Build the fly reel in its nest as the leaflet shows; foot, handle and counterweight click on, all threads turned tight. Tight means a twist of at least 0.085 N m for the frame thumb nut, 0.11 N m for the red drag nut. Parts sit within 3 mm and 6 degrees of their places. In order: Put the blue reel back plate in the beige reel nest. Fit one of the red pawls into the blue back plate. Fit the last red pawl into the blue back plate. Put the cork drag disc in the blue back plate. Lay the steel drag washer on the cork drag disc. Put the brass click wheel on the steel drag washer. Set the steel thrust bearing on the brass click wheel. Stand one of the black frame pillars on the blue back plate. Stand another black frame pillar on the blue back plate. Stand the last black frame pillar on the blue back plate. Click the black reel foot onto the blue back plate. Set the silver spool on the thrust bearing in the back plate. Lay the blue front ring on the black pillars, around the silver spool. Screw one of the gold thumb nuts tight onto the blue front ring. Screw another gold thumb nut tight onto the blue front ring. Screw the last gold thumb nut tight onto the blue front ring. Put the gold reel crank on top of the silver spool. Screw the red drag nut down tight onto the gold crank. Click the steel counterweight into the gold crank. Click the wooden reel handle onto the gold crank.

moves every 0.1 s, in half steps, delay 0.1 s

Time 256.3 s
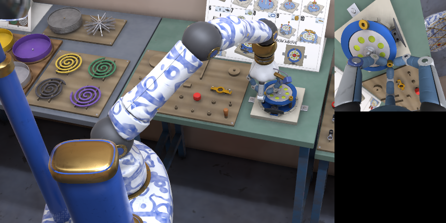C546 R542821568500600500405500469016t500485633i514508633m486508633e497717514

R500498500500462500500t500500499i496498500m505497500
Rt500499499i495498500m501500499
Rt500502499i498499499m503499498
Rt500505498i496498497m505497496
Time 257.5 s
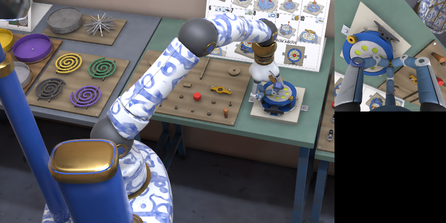C546 R542821568500600500404500529008t500488632i511506632m490506632e495715516

R500500500502618500500
R500500500502616500500
R500500500502616502500
R500500500502616502500
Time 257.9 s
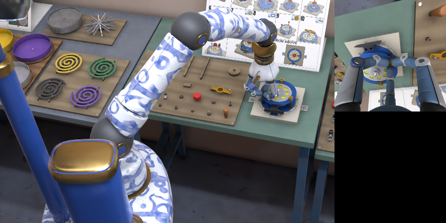C546 R542821568500600500449500586008t500488632i511506632m490506633e491714521

R500500500502618500500
R500500500500616500500
R500500500500614500500
R500500500502600500500
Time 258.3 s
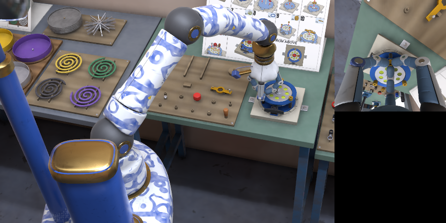C546 R542821568500600500541500591008t500488632i511506632m490506632e487714527

R500500500502584500500
R500500500500576502500
R500500500500576502500t500507495i488497492m509493492
R500500500500576500500t500506496i489499494m507493494
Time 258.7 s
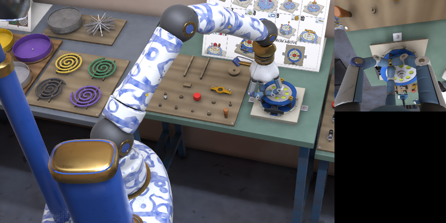C546 R542821568500600500586500551008t500489632i512504633m491507632e484714531

R500500500500576500500i488500494
R500500500500576500500
R500500500502576500500i487500493m507491493
R500500500502574500500i488501494
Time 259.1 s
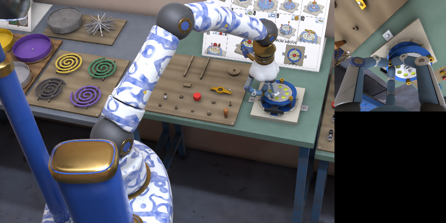C546 R542820568500600500600500499008t500489632i512504633m492509633e481715534

R500502500500576500500m506490493
R500502500500576500500
R500502500500576500500t500507495i488499493m507489492
R500502500500576500500t500508495i487498492m508488491
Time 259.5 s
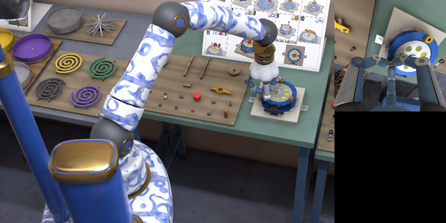C546 R543820568500600500585500447008t500488632i511505632m492508632e479716537

R500502500500576502500t500509494i485498491m509488491
R500504500500576502500m509487490
R500504498500570500500
R498504500500546500500i485499491
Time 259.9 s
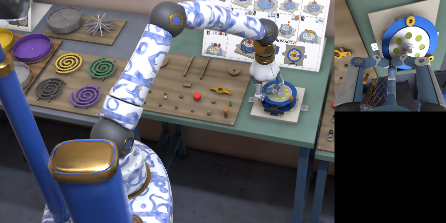C546 R543820568500600500545500411008t500489632i511505632m492509633e477718541

hold
Ri485500492m508485489
hold
Rt500507496i489500494m508490492
Rt500502499i496500499m502496498
R500504498500498500500t500499500i501500500m499500500
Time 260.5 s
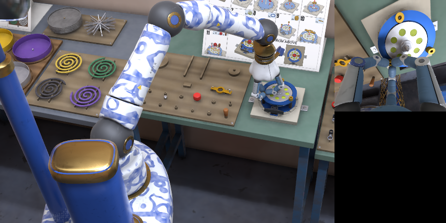C546 R543820568500600500533500405008t500489632i511505632m492510633e476719542

Rt500498500m499501500
Rt500498500i502501500m498501500
Rt500497500i503502500m497502500
Rt500496500i504503500m497502500
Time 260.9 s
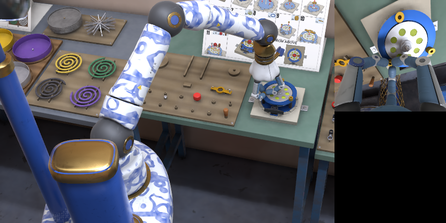C546 R543820568500600500533500406011t500487632i512505632m491511633e476719542

Ri503502500
R500496500t500498501i501501501m497500500
R498486502500498500500i500501501m497498500
R494476503500490500500i500501501m498496500
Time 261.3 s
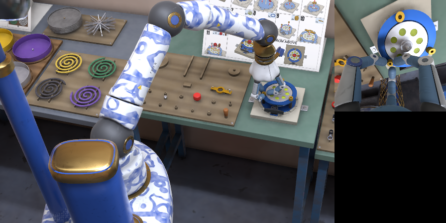C546 R543820568500600500533500406018t500483632i515507632m488512633e476719542

R485470507500472500500t500503499i497499498m503494498
R475472514500452500500t500501500i499500500m500498500
R462484523500426500500t500503499i495498498m503497498
R451500528498406500500t500499501i501501501m499500501
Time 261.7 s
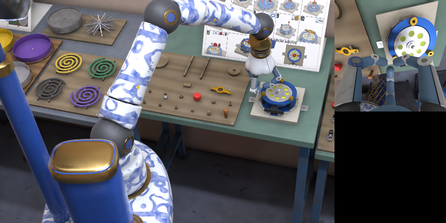C546 R539815570500600501556500417014t500485632i514507632m488507632e473715540

R447514532498394498500t500500501i500500501
R445522533498390500500
R445530533498388500500m499501500
R447534534500390500500
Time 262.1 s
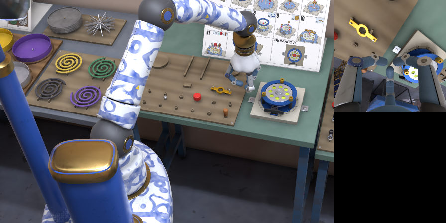C546 R528818577500600500598499480014t500485633i513508633m488507633e470711538

R449532530500402500500
R458526525500418500500
R472518518500442500500
R485510511500466500500
